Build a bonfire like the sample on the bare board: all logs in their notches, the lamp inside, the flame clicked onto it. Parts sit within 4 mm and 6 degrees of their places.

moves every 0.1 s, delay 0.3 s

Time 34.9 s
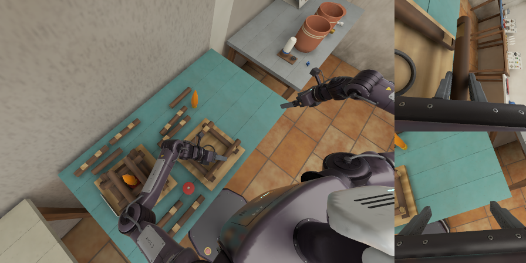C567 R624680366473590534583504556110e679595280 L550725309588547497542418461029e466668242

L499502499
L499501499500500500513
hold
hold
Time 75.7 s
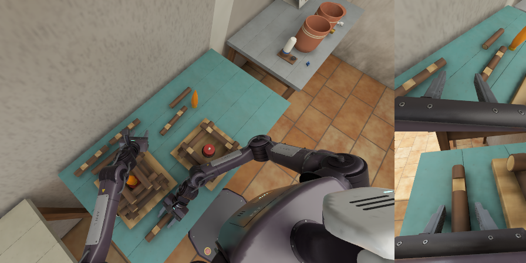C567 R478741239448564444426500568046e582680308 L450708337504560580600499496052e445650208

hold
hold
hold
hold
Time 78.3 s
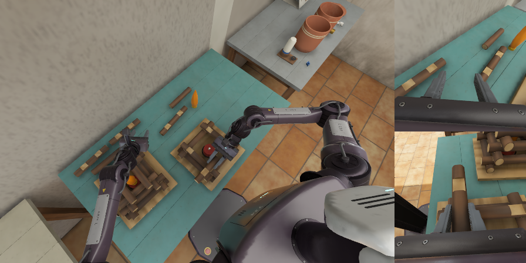C567 R535714300448564444427500568029e642650331 L450708337504561580600499496052e445650207

R508500506
hold
hold
R500499499
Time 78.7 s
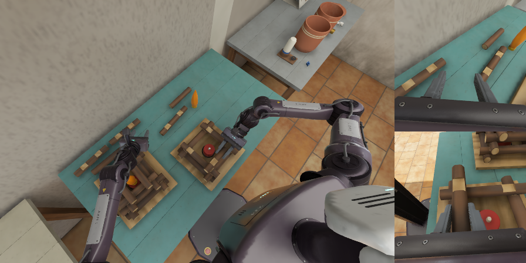C567 R544713310448564443426500567029e649645329 L450708337504561579600499496052e445650207

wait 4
R500506498
R500513498
R500518498
R501518498
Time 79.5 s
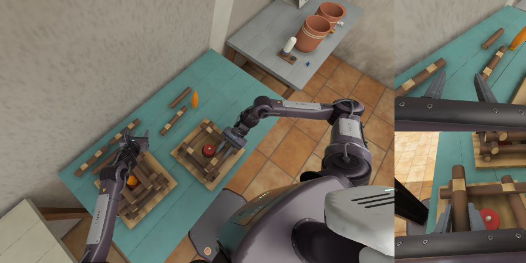C567 R544713310448564443426500567029e649644329 L450708337504561579600499496052e445650207

R501513499
R501508499
R501504499
R500502499500500500523
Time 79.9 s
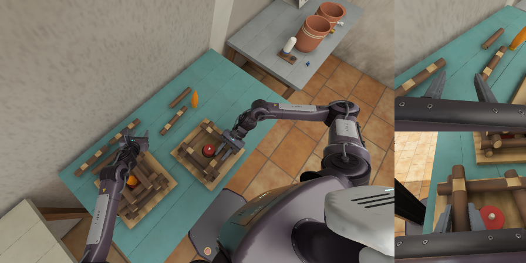C567 R544721309449564443426500567029e647647329 L450708337504561579600499496052e445650207

R500500499
hold
hold
hold
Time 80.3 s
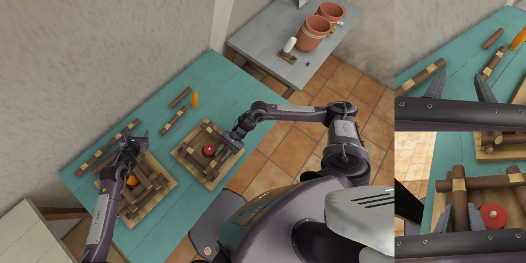C567 R544723309448564443426500567029e647648329 L450708337504561579600499496052e445650207

hold
hold
hold
R501496499 L508499499500503501500
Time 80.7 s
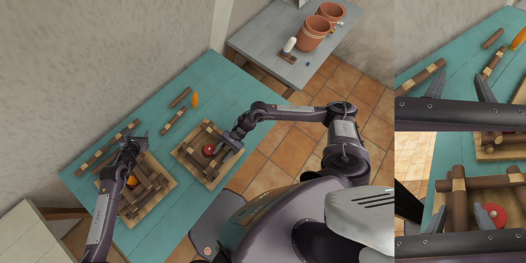C567 R544723309449564443426500567052e647648329 L450708337504561579600499496052e445650207

R501491499 L517500499500506501500
R501483501500501500500 L529500500500510500500
R503477503500502500500 L540501500500514500500
R509477509500505500500 L547501499500516500500
R516481517500508500500 L551501499499517500500
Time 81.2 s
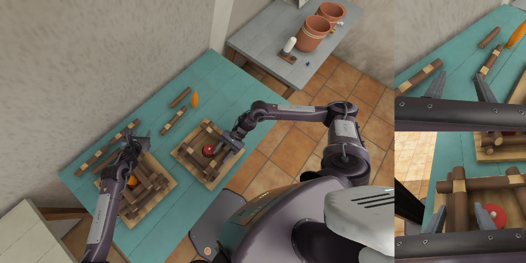C567 R544721309449564443426500567052e647648329 L454708338507561579600500491052e445650208

R523488527500512501500 L551500499499517501500
R529494534499516501500 L551501499499518501500
R532497537499518501500 L551501499499518500500
R532499537500518501500 L550501499500517500500
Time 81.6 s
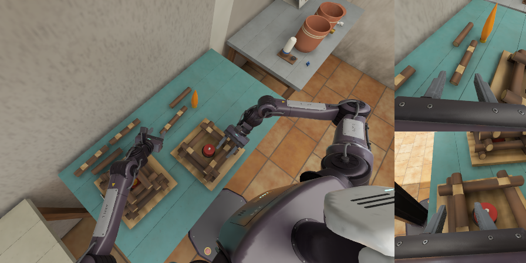C567 R547712314445564447431500573052e654642327 L473709339525561575595499468052e446652213

R531501537500518501500 L549501498500517501500
R531502538500518500500 L549500497499518500500
R532502538500518500500 L549500497499518500500
R533503538500518501500 L549500498500517501500
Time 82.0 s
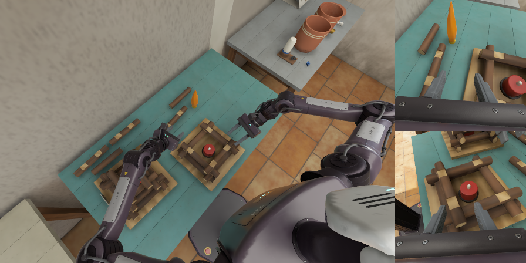C567 R560711331432563463452500588052e665632319 L496710340544562565583500444052e448654222

R533504537500518501500 L549500497500517501500
R533504537500518501500 L548500497500517501500
R533503538500518501500 L545499497500517500500
R533503538500519501500 L540499497500515500500
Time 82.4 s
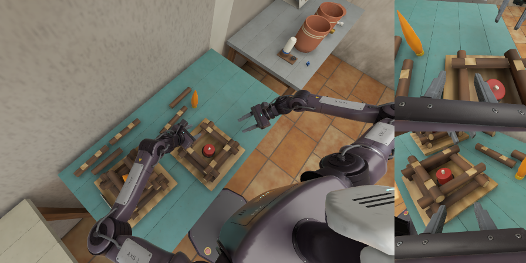C567 R574712349424563483478500598052e671624313 L518710340559563550565500424052e452655235

R533503538501519500500 L530500497500511500500
R533503537501518500500 L519500497500507501500
R531502535501517501500 L508499498
R529502531501516501500 L501499499500501500500
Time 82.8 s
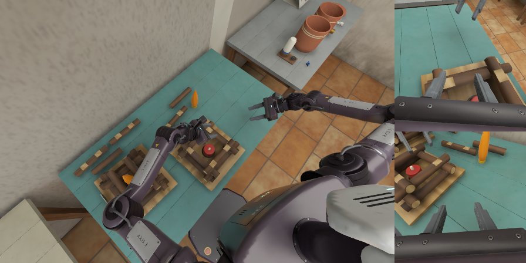C567 R588714367421561504506501600052e672620310 L538710341569564534544500410052e460655249

R522502523500512500500
R514501515500507500500
R506499507501504500500 L500499498
hold
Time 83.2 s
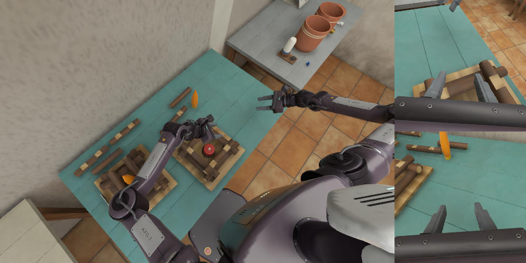C567 R602715384424560525532500595052e673620310 L543710341571564529538500407052e462654253

R499499498
hold
hold
hold
